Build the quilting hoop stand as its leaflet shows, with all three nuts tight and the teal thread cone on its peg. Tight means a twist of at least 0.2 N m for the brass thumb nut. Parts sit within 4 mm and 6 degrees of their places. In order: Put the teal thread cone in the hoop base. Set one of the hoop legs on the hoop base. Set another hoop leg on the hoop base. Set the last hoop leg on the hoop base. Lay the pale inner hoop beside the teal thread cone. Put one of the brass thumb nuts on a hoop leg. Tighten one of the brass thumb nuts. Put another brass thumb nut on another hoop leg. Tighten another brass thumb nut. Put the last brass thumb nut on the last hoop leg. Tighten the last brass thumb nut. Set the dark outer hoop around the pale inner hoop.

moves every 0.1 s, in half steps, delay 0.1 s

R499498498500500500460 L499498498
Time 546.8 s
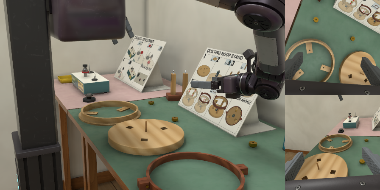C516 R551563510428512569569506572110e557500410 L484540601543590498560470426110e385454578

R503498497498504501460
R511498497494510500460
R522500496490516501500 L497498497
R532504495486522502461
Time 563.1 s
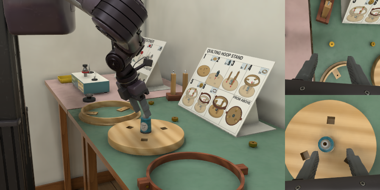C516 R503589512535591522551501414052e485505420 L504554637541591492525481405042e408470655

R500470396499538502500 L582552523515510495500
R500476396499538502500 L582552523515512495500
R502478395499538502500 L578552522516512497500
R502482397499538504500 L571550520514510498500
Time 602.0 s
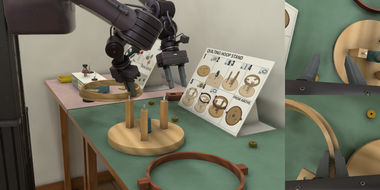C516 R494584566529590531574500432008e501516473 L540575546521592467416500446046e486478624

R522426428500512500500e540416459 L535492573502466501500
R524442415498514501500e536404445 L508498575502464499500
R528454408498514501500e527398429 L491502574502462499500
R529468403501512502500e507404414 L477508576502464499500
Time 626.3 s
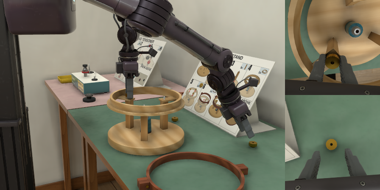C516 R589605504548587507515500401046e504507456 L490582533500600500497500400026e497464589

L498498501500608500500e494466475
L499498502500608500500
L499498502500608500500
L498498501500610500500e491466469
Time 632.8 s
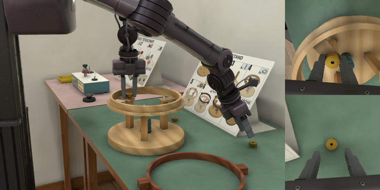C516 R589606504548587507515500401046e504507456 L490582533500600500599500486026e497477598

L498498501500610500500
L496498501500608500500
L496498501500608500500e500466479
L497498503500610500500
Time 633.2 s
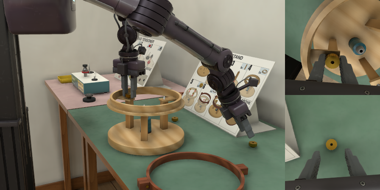C516 R589605504548587507515500401046e504507456 L490582533500600500565500424026e497470593

L497498503500610500500
L497498503500608500500e497468476
L498498501500608500500
L498498501500608500500
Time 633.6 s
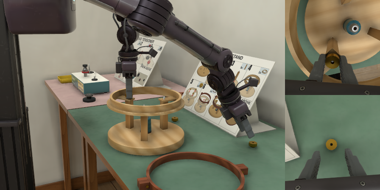C516 R589605504548587507515500401046e504507456 L490582533500600500476500403026e496463589

L498498501500608500500e493466471
L499498502500608500500
L497498503500608500500
L496498501500610500500
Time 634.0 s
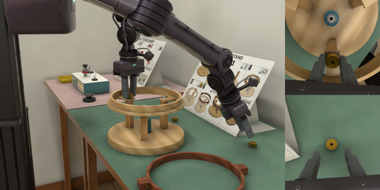C516 R589606504548587507515500401046e504507456 L490582533500600500418500443026e495456582

L496498501500610500500e495484483
L499498502500608500500e496490493
L499498502500608500500e500500500
L496498501500608500500e501504504
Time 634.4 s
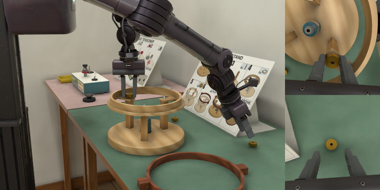C516 R589605504548587507515500401046e504507456 L490582533500600500406500533026e494453579

L496498501500610500500e501502504
L496498501501610502500e501502504
L499498502501600502500
L499498502500562500500
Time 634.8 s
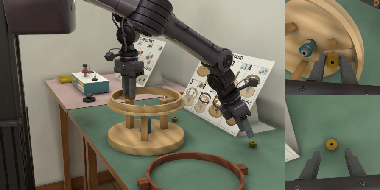C516 R589605504548587507515500401046e504507456 L490582533500600500450500587026e494453579

L497498503500522500500
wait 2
L499498502500498500510
L498498501500500500508
hold
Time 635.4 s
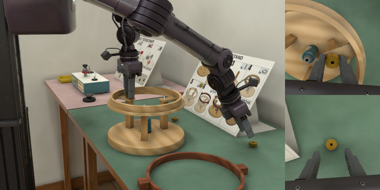C516 R589605504548587507515500401046e504507456 L490582533500600500458500591026e493452578

hold
hold
hold
L497498503500492500500
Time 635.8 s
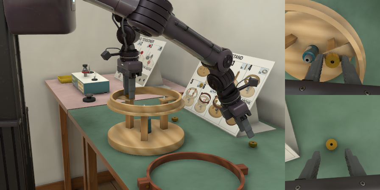C516 R589605504548587507515500401046e504507456 L490582533500600500459500591034e493452578

L497498503500452500500
L496500501500412500500
L498500501500396500500
L499500502500392500500
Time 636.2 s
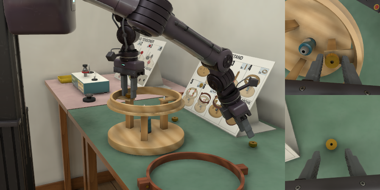C516 R589605504548587507515500401046e504507456 L490582533499600500417500555034e495457583

L499498502500390500500
L498498501502392499500
L496500499502392499500
L496500501499392498500e503530524
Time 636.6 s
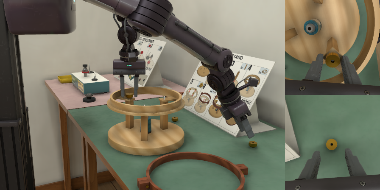C516 R589605504548587507515500401046e504507456 L490582533499600500403499475034e497465590

L499500502499392498500
L498498501500392500500
L498498501500392500500
L496500501502392499500
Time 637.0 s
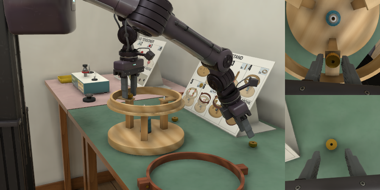C516 R589605504548587507515500401046e504507456 L490582533500600500453500412034e497472595

L496500501502390499500e500526513
L498500501500392500500
L498498501500392500500
L497498503500392500500
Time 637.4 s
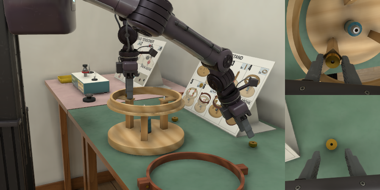C516 R589605504548587507515500401046e504507456 L490582533499600500544500410034e497479598

L498500501502392499500
L498500501502390499500e497526505
L498498501499390498500e497516509
L498498501499392498500e499500504
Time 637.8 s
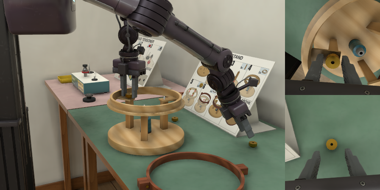C516 R589605504548587507515500401046e504507456 L491582533500600500596500473034e496484601

L496500501500392500500
L496500501501392502500e501496496
L498500501500392500500
L498498501500392500500e499504502
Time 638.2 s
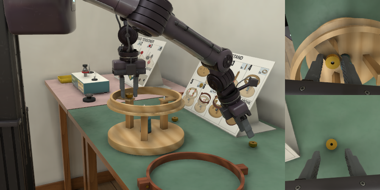C516 R589605504548587507515500401046e504507456 L490582533500600500585500553034e496485601

L496498501500392500500e500498500
L498498501500398500500e499500498
L496500501500438500500
L498500501500480500500
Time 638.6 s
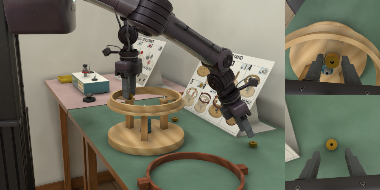C516 R589605504548587507515500401046e504507456 L490582533500600500542500591034e496485601

L498498501
L498498501500500500484
hold
hold
hold
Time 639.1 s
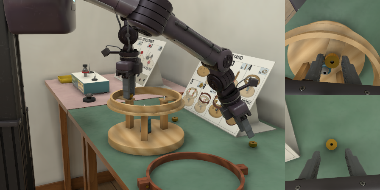C516 R589605504548587507515500401046e504507456 L490582533500600500541500591034e496485601

hold
hold
L496498501500508500500
L496498501500546500500
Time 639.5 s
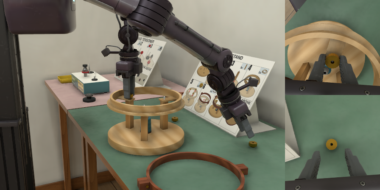C516 R589606504548587507515500401046e504507456 L490582533500600500548500588026e496485601

L498498501500588500500
L498498501500606500500e504474493
L496498501500608500500
L496498501500608500500e503470491
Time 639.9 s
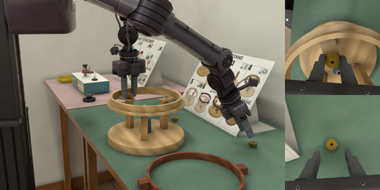C516 R589605504548587507515500401046e504507456 L490582533500600500596500528026e496480599

L496498501500608500500
L496498501500608500500e502464487
L498498501500608500500
L499498502501610502500
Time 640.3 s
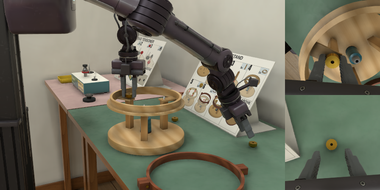C516 R589606504548587507515500401046e504507456 L490582533500600500590500456026e497473595

L497498503501610502500e499466484
L497498503500608500500
L496498501500608500500e498466480
L498498501500608500500
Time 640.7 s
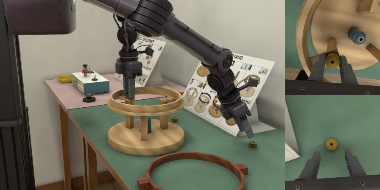C516 R589605504548587507515500401046e504507456 L490582533500600500528500404026e497466591

L499498502500608500500e496468472
L499498502500608500500
L496498501500608500500
L496498501500610500500e491466469
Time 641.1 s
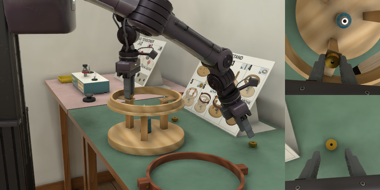C516 R589605504548587507515500401046e504507456 L490582533500600500448500415026e496459585

L499498502500610500500
L499498502500608500500e493480483
L496498501500608500500e497490490
L496498501498608501500e500498500
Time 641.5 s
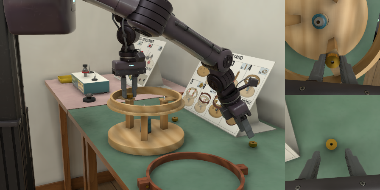C516 R589605504548587507515500401046e504507456 L490582533500600500400500492026e494454580

L497498503498610501500e499496502
L497498503500610500500e501502502
L498498501500608500500e501504502
L498498501501608502500e499498496
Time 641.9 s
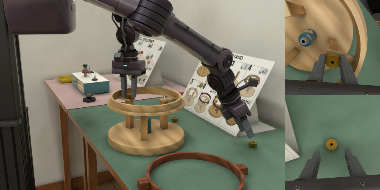C516 R589606504548587507515500401046e504507456 L490582533500600500427500568026e494453580

L498498501500602500500e498494492
L497498503500562500500
L499498502500520500500
hold
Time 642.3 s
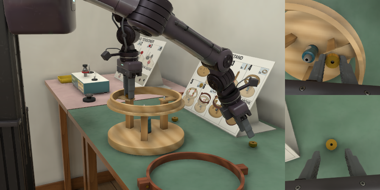C516 R589605504548587507515500401046e504507456 L490582533500600500458500591026e494452578

hold
L496498501500500500510
L496498501500500500508
hold
hold
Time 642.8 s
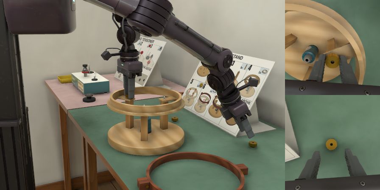C516 R589605504548587507515500401046e504507456 L490582533500600500458500591036e494452578

hold
hold
L499498502500476500500
L499498502500432500500
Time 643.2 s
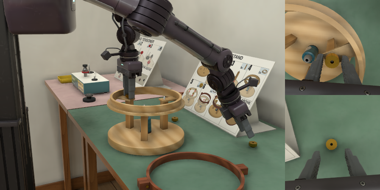C516 R589605504548587507515500401046e504507456 L490582533499600500451500587034e494453579

L498500501502402499500
L498500501502392499500
L496498501499392498500
L497498503499392498500
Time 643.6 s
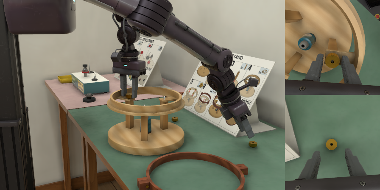C516 R589606504548587507515500401046e504507456 L490582533500600500404500527034e496460586

L499500502500390500500
L498500501500392500500
L498500501500392500500
L498498501502392499500e502530520
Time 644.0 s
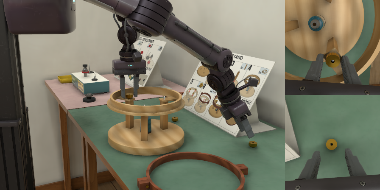C516 R589605504548587507515500401046e504507456 L490582533499600500410499456034e497468593

L498498501502392499500
L496500499499392498500
L496500501499392498500e499530517
L496498501500390500500
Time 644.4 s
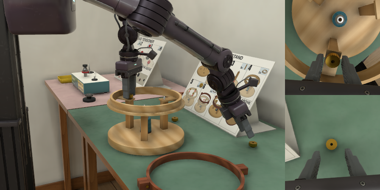C516 R589605504548587507515500401046e504507456 L490582533500600500483500402034e497475596

L498498501500390500500
L499500502500392500500
L498500501502392499500e498524509
L498500501502392499500
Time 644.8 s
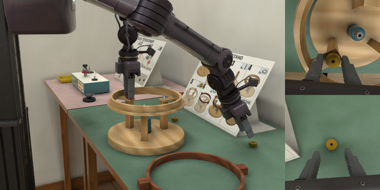C516 R589606504548587507515500401046e504507456 L490582534500600500562500421034e496481600

L498498501500392500500
L496498501500392500500e498510507
L496500501500392500500e499502498
L498500501500390500500e499500498
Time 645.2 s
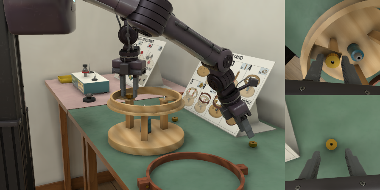C516 R589605504548587507515500401046e504507456 L490582534500600500600500493034e496485601

L498500501500390500500e500498500
L498498501500392500500e499504502
L496498501500392500500e500498500
L496498501500392500500e500498500
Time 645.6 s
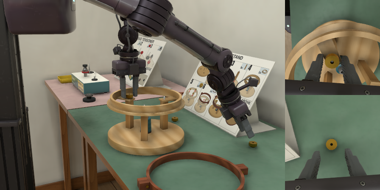C516 R589605504548587507515500401046e504507456 L490582533500600500579500561034e496484601

L498498501500416500500
L498500501500460500500
hold
hold
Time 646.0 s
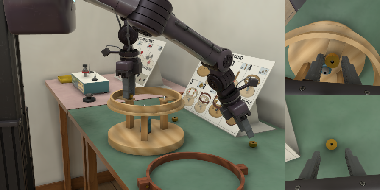C516 R589605504548587507515500401046e504507456 L490582533500600500541500591034e496486601

L498498501500500500479
hold
hold
hold
hold
